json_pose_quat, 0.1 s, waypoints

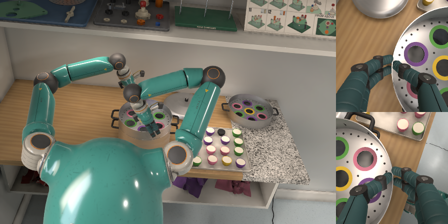R 334 -155 146, 16 -40 -90, -93 -36 0, 0, tips 0 -7 145, 12 6 146, -12 7 147. L 553 -75 146, 15 -40 -91, -94 -35 0, 0, tips 0 8 144, 12 -5 146, -12 -5 146. Base. Camera -757 -102 1097, 79 -7 -61, -1 -99 10
{"right": {"position": [0.334, -0.155, 0.146], "rotation": [0.125, 0.805, -0.550, 0.184], "gripper": 0.000, "thumb": [0.000, -0.007, 0.145], "index": [0.012, 0.006, 0.146], "middle": [-0.012, 0.007, 0.147]}, "left": {"position": [0.553, -0.075, 0.146], "rotation": [0.123, 0.801, -0.557, 0.179], "gripper": 0.000, "thumb": [0.000, 0.008, 0.144], "index": [0.012, -0.005, 0.146], "middle": [-0.012, -0.005, 0.146]}, "base": [0.000, 0.000, 0.000]}

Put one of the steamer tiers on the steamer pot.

{"right": {"position": [0.334, -0.156, 0.148], "rotation": [0.123, 0.808, -0.547, 0.182], "gripper": 0.002, "thumb": [0.000, -0.010, 0.146], "index": [0.012, 0.010, 0.147], "middle": [-0.012, 0.011, 0.147]}, "left": {"position": [0.553, -0.075, 0.144], "rotation": [0.125, 0.800, -0.560, 0.176], "gripper": 0.002, "thumb": [0.000, 0.010, 0.145], "index": [0.012, -0.009, 0.146], "middle": [-0.012, -0.008, 0.146]}}
